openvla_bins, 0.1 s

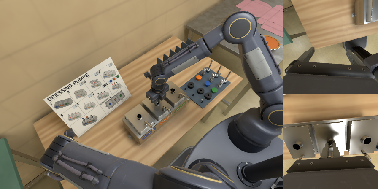R 82 38 853, 5 55 83, 76 -56 32, 12. L -179 263 559, 5 55 84, 94 -31 15, 110. Base. Camera 906, -5 -55 -83

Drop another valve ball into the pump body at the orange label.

128 128 128 128 128 128 75 128 128 128 128 128 128 254 128 128 128
